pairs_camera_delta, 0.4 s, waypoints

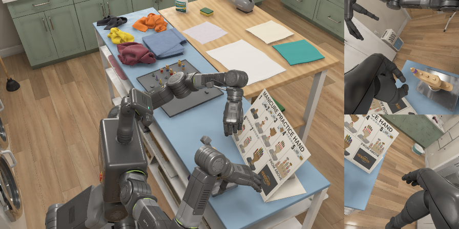R 218 242 1156, 6 73 68, 97 -20 13, 96, tips 15 -12 123, 21 106 124, 4 106 125, -13 107 122, -28 104 102. L 226 73 1417, 4 77 64, 20 -64 75, 0, tips 16 -37 122, 17 -57 123, 6 -43 73, -10 -40 65, -21 -39 59. Base. Camera 1296, -5 -73 -68

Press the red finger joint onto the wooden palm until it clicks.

R: position x=+1 y=+0 z=+1 rotation rx=-0.3 ry=-0.1 rz=+0.2 | L: position x=-29 y=-53 z=+74 rotation rx=-1.0 ry=-10.0 rz=-9.5 grip=+4 thumb thumb_x=+0 thumb_y=+7 thumb_z=+2 index index_x=-2 index_y=-7 index_z=+2 middle middle_x=+0 middle_y=+0 middle_z=+1 ring ring_x=+0 ring_y=+0 ring_z=+1 little little_x=+0 little_y=+0 little_z=+0 | base forward=+0 left=+0 turn_left=+0.0
